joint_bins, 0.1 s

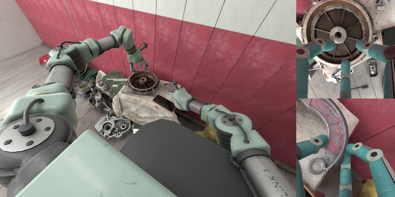R joints 70 -18 -124 37 -159 35 -11, 679 186 425, 74 31 -60, 41 -91 3, 19, tips 0 -40 146, 5 3 146, -5 3 145. L joints 74 58 -74 72 -118 82 -90, 611 449 561, 33 -13 -94, 17 -97 20, 40, tips 0 28 146, 24 -14 146, -24 -14 146. Torso joints 19. Camera 89 46 1049, 53 36 -77, 56 -83 0

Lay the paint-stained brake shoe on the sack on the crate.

125 127 128 123 129 125 127 48 128 128 128 128 128 128 128 128 128 128 128 128 128 128 128 128 71 128 128 128 128 128 128 128 128 128 128
